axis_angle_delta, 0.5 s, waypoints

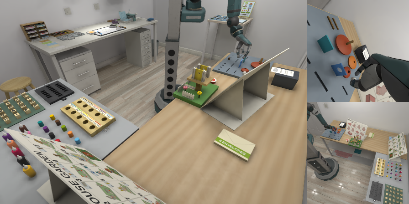R 394 -408 905, -13 -38 -92, 92 -39 3, 7, tips 16 31 124, 15 62 125, 7 43 74. Base. Camera -17 -1560 1357, -14 77 -62, 99 16 -2

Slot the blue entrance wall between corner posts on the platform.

position: 2.1 2.2 -2.3; rotation: -0.25 0.29 0.92 7.8; gripper: 0.6; thumb: 0.0 0.0 0.0; index: 0.0 0.0 0.0; middle: 0.0 0.0 0.0
base: 0.0 0.0 0.0
